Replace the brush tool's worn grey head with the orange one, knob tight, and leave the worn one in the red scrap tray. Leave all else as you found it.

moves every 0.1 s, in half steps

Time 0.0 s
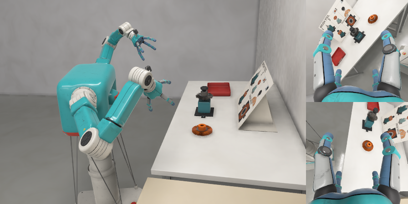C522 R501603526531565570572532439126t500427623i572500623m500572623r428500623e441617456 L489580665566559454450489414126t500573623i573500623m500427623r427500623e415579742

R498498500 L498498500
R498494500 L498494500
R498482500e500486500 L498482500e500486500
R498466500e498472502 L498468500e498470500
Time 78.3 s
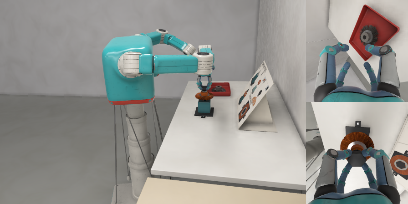C522 R568632621500600500545500411034t500476622i524500622m500523622r476500622e552577551 L590633703564575513470541414054t500534623i533500623m500466623r466500623e511573750

R498496502500608502500t500528482i463499472m500463472r539499471
R498494502500608500500t500529481i461499471m499461470r540499469
R498494502500610500500r540499469
R498494502500610502500i462499471r540499469
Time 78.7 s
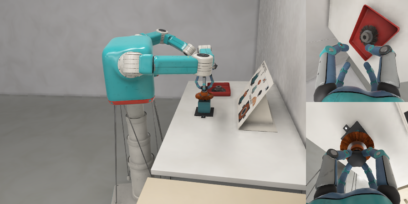C522 R568632621500600500477500403034t500476622i523500622m500523622r476500622e552578551 L590633703564575513470541414054t500534623i533500623m500466623r466500623e511573750

R498494502500610502500
R498494502500608502500
R498494502500608500500
R498494502500608500500e498514500
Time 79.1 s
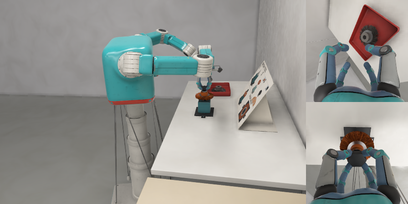C522 R568632621500600500409500458034t500476621i523500621m500523622r476500622e552579551 L590633703564575513470541414054t500534623i533500623m500466623r466500623e511573750

R500494502500610502500
R500494502500610502500
R500494502500608500500
R500494500500608500500
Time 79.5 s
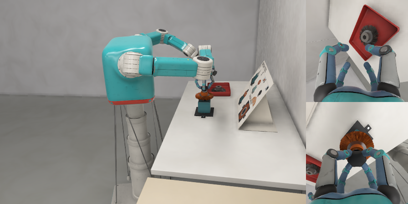C522 R568632621500600500407500536034t500476621i523500621m500523622r476500622e551582551 L589633703564575513470541414054t500534623i533500623m500466623r466500623e511573750

R500494500500608502500
R500494500500610502500
R500494500500610500500
R500494500500602500500
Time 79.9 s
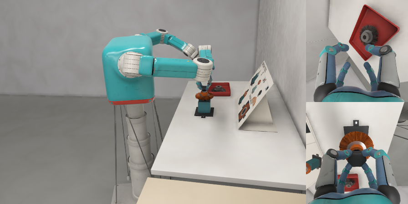C522 R568632621500600500461500592034t500476621i523500622m500523622r476500622e551584551 L590633703564575513470541414054t500534623i533500623m500466623r466500623e511573750

R500494500500564502500
R500494500500524502500
R500494500500504500500
hold
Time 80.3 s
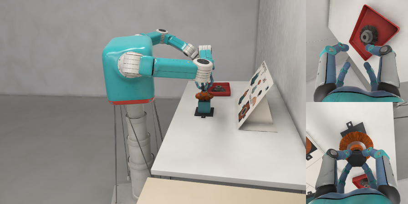C522 R568632621500600500489500599034t500476621i523500622m500523622r476500622e551585551 L590633703564575513470541414054t500534623i533500623m500466623r466500623e511573750

Rt500523488i468499481m499468480r533499479
R500494500500496500500t500508497i488500495m500488495r513500495
R500494500500492500500t500499500i501500500m500501500r499500500
R498496500500490500500t500498500i501500500m500502500r498500500
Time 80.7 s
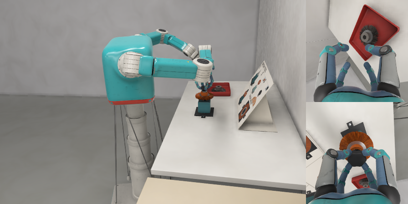C522 R568632621500600500486500599036t500475622i525500622m500524622r475500622e551585551 L589633703565575513470541414054t500534623i533500623m500466623r466500623e511573750

R498496500500486500500t500497500i502500500m500503500r497500500
R498496500500472498500i502500500r498500500
R498498500500454498500
R498498500500428500500
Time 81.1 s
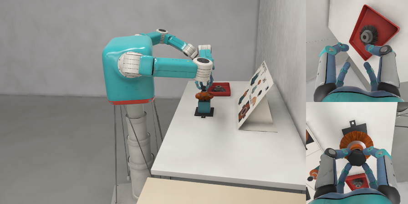C522 R568631621500600500466500594042t500472622i528500622m500527622r473500622e551584551 L590633703565575513470541414054t500534623i533500623m500466623r466500623e511573750

R500498500502406500500
R498498500502396498500i501500500m500501500r498500500
R498498498502394498500t500499500i502500500m500503500
R498496500500392498500r498500500e500496498
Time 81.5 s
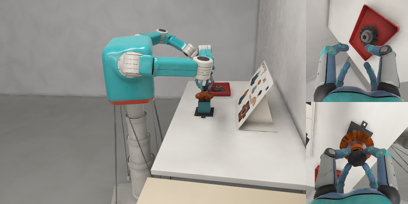C522 R568632621500600500412500547043t500472622i529500622m500528622r471500622e551581550 L590633703564575513470541414054t500534623i533500623m500466623r466500623e511573750

R498496500500392498500t500498500i502500500r498500500
R498498502500392498500t500498501m500502501
R498498500502392498500t500498501i502500501r498500501
R498498500502394500500
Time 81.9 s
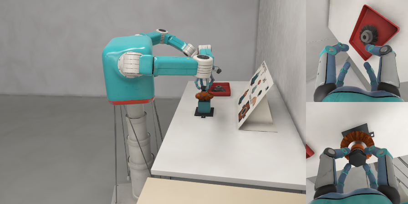C522 R568632621500600500405500470048t500469623i530500623m500531623r469500623e552580551 L590633703564575513470540414054t500534623i533500623m500466623r466500623e511573750

R498496500500394498500
R498496500500394498500
R498496500502392498500
R498498500502392498500
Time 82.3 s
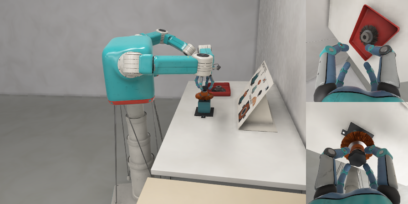C522 R568631621500600500454500411049t500469623i532500623m500531623r468500623e552578551 L589633703565575513470540414054t500534623i533500623m500466623r466500623e511573750

R498498500500394498500t500499500
R498498500500394498500
R498496500502392500500
R498496500502392500500e500502500
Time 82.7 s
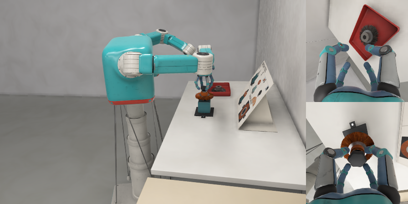C522 R568631621500600500531500405050t500468623i532500623m500531623r468500623e552576550 L590633703565575513470541414054t500534623i533500623m500466623r466500623e511573750

R500498500500394498500
R498498500500394498500
R498496500502394498500
R498496500502392498500
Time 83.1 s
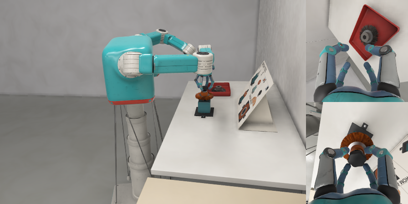C522 R568631621500600500589500454050t500468623i532500623m500531623r468500623e552576551 L590633703564575513470540414054t500534623i533500623m500466623r466500623e511573750

R498498500500392498500
R498498500500394498500
R498498500500394500500
R498498500502392500500
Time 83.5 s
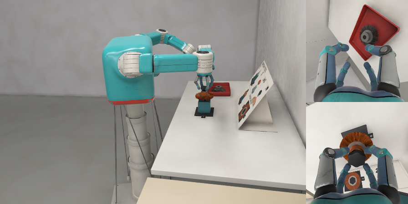C522 R568631621500600500598500522050t500468623i532500623m500531623r468500623e552575551 L590633703564575513470540414054t500534623i533500623m500466623r466500623e511573750

R498496500502398498500t500504500i495500500m500496500r505500500
R500496500500430498500t500512500i487500500m500488500r513500500
R500496500500464500500m500488500
R498498500500486500500t500503499i494500498m500494498r506500498
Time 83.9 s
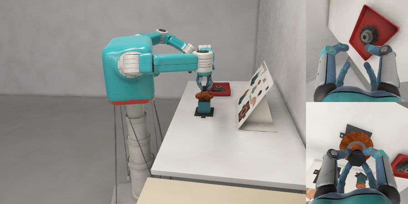C522 R568631621500600500566500575038t500474624i525500624m500525624r474500625e552574551 L589633703565575513470541414054t500534623i533500623m500466623r466500623e511573750

Rt500515492i477500487m500478488r523500487
Rt500527483i462500472m500463473r538500472
Rt500532479i457500465m500458466r543500465
R498496500500506500500i458500466m500459467r542500466
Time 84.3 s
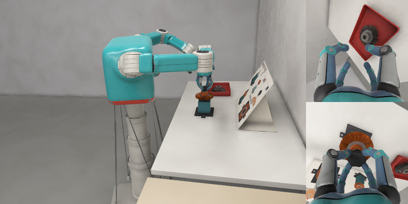C522 R568632621500600500565500576034t500476622i524500622m500523622r476500622e552574551 L590633703564575513470540414054t500534623i533500623m500466623r466500623e511573750

R498494500500542500500m500459468r542500467
R498494500500582500500t500530480i459500467
R498494502498602500500e498510498
R498494502498606502500
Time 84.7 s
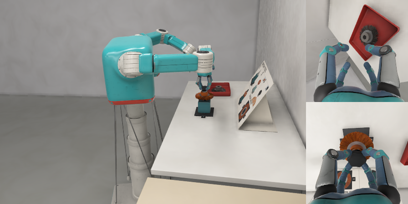C522 R568632621500600500593500536034t500476622i524500622m500523622r476500622e552575551 L590633703564575513470541414054t500534623i533500623m500466623r466500623e511573750

R498494502500606502500
R498494500500606500500
R498494502500606500500
R498494502500606502500
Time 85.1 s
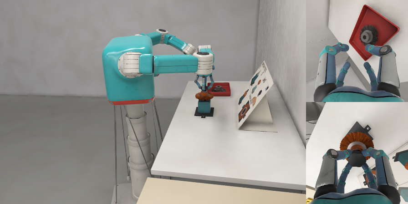C522 R568632621500600500592500460034t500476622i523500622m500523622r476500622e552576551 L590633703564575513470541414054t500534623i533500623m500466623r466500623e511573750

R498494502500606502500
R498494502500606502500
R498494502500606502500
R498494502500606502500
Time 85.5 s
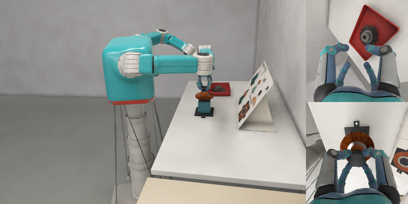C522 R568632621500600500546500411034t500476622i523500622m500523622r476500622e552577550 L590633703564575513470541414054t500534623i533500623m500466623r466500623e511573750

R498494502498606502500
R498494502500606502500
R498494502500606500500
R498494502500606502500e498512498
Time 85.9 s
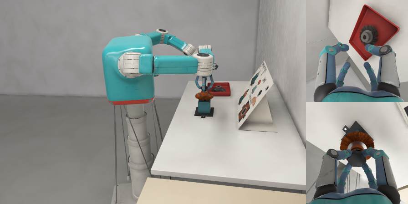C522 R568632621500600500470500405034t500476622i523500622m500523622r476500622e552578551 L590633703564575513470541414054t500534623i533500623m500466623r466500623e511573750

R500494502500606502500
R500494502500606502500
R500494502500606500500
R500494502500606502500
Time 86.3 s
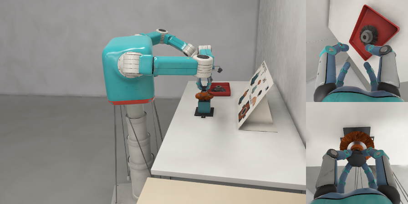C522 R568632621500600500412500453034t500476622i523500622m500523622r476500622e552580551 L589633703565575513470541414054t500534623i533500623m500466623r466500623e511573750

R500494502500606502500
R500494502500608502500
R500494500500608500500
R500494500500606500500
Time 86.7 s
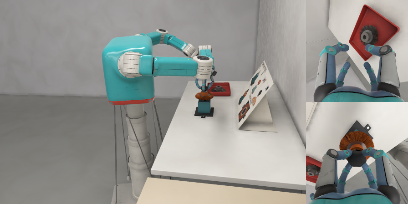C522 R568632621500600500408500539034t500476622i523500622m500523622r476500622e551581551 L589633703564575513470541414054t500534623i533500623m500466623r466500623e511573750

R500494500500606502500
R500494500500606502500e498516502
R500494500498606500500
R500494500498598500500
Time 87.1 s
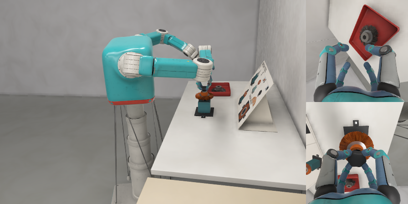C522 R568632621500600500462500592034t500476622i523500622m500523622r476500622e551584551 L589633703564575513470540414054t500534623i533500623m500466623r466500623e511574750

R500494500500562500500
R500494500502524500500
hold
R500494500500500500500
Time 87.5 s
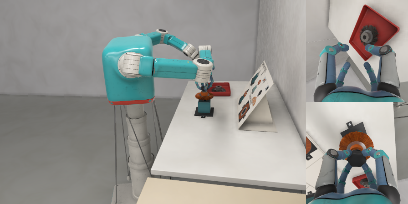C522 R568632621500600500489500599034t500476622i524500622m500523622r476500622e551585551 L590633703565575513470541414054t500534623i533500623m500466623r466500623e511574750

Rt500524487i466499479m500466479r535499478
R500494500500496500500t500509497i487500495m500487495r514500495
R500494500500492500500t500499500i501500500m500501500r499500500
R500496500500490500500t500498500i502500500m500502500r498500500
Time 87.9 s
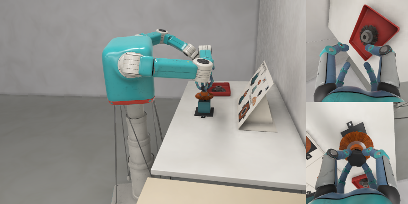C522 R568632621500600500487500599037t500475622i525500623m500525623r475500623e551585551 L590633703565575513470541414054t500534623i533500623m500466623r466500623e511574750

R498496500500486500500t500497500i502500500m500503500r497500500
R498496500500472500500t500497500i502500500m500503500r497500500
R498498500500454498500
R498498498502428498500i502500499
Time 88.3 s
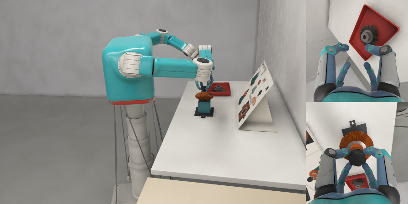C522 R568632622500600500466500594044t500471622i528500623m500528623r472500623e551584551 L590633703564575513470541414054t500534623i533500623m500466623r466500623e511574750

R498498498502406500500t500501499i501500499
R498498500500396500500t500499500i502500500m500502500r498500500
R498498502500396498500i502500501m500503500r497500500
R498496502502396498500t500498501i502500501
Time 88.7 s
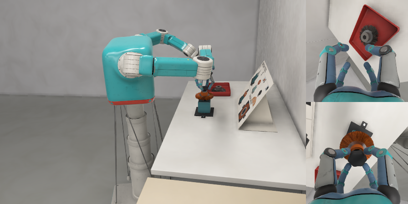C522 R568632621500600500412500548046t500470622i530500623m500530623r470500623e551581551 L590633703564575513470540414054t500534623i533500623m500466623r466500623e511574750

R498498500502394498500t500498501
R498498500500394498500i501500500
R498498500500396498500
R498496500502396500500
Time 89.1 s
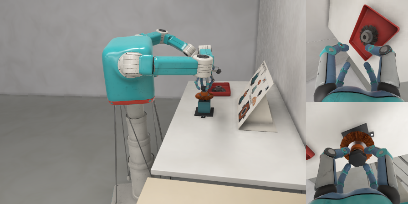C522 R568632621500600500404500473049t500469623i531500623m500531623r468500623e552579551 L590633703564575513470540414054t500534623i533500623m500466623r466500623e511574750

R498496500502394500500
R498496500502394498500
R498498500500396498500e500498502
R498498498500396498500
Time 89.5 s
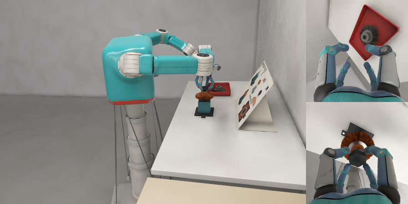C522 R568632621500600500450500413049t500469623i531500623m500531623r468500623e552578551 L590633703565575513470541414054t500534623i533500623m500466623r466500623e511573750

R498498500502396498500
R498496500502394498500 L498498500
R498496500500394498500
R498498500500394500500
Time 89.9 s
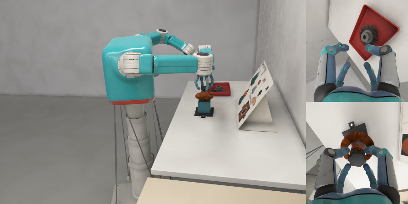C522 R568632621500600500525500403049t500469623i531500623m500531623r468500623e552577551 L590633703564575513470541414054t500534623i533500623m500466623r466500623e511573750

R498498500502396500500
R500496500502396498500
R500496500502394498500
R498498500500394498500
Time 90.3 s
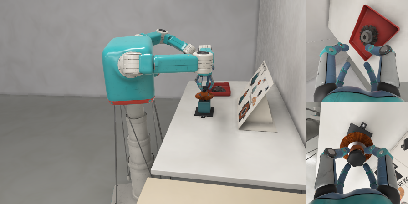C522 R568632621500600500580500441049t500469623i531500623m500531623r468500623e552575551 L589633703564575513470541414054t500534623i533500623m500466623r466500623e511573750

R498498500500396498500
R498498500500396500500e500502502
R498496500502394500500
R498498502502394498500
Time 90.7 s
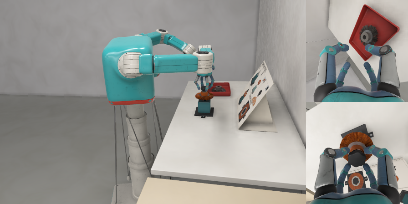C522 R568632621500600500597500524049t500469623i531500623m500531623r468500623e552575551 L589633703564575513470540414054t500534623i533500623m500466623r466500623e511574750

R498496500502402498500t500504500i496500500m500496500r504500500
R498498500500430498500t500512500i488500500m500489500r512500500
R498496500500464500500t500512500i488500500m500489500r512500500
R498496500500486500500t500504498i494500498m500495498r506500498
